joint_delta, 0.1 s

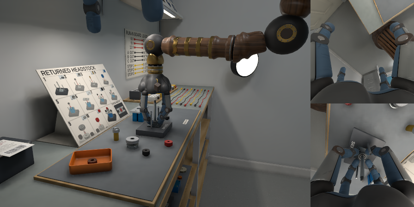R joints 9 2 9 91 0 -93 14, 533 -386 66, 0 1 -100, 84 -54 0, 35, tips 0 -27 179, 27 0 179, 0 28 179, -27 0 179. L joints -66 62 96 120 -63 -99 37, 559 205 368, 0 0 -100, 0 -100 0, 195, tips 0 110 179, 110 0 179, 0 -110 179, -110 0 179. Torso joints 681. Base. Camera 412 435 322, 14 -96 -23, -99 -15 0

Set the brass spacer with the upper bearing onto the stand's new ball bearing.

R500499500540500461501499t500500500i500500500m500499500r500500500 B500500500
